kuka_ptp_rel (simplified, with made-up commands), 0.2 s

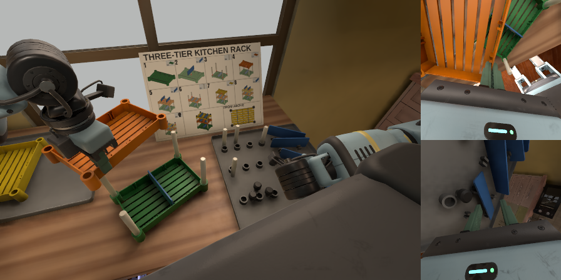R joints 88 71 -115 140 32 -113 44, 282 -440 61, 21 -72 -66, 41 -54 73, 41. L joints 109 25 -89 102 -83 93 -158, 426 72 215, 0 0 -100, -82 -57 0, 2. Torso joints 502. Base. Camera 107 -33 544, 64 -29 -71, -41 -91 0

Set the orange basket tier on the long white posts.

R: PTP_REL {A1 -0.61, A2 -0.39, A3 -0.65, A4 -0.39, A5 -1.17, A6 -0.17, A7 0.32}
L: PTP_REL {A1 0.33, A2 -1.76, A3 0.06, A4 5.01, A5 0.70, A6 -0.80, A7 -0.93}
L: GRIP(0.4)
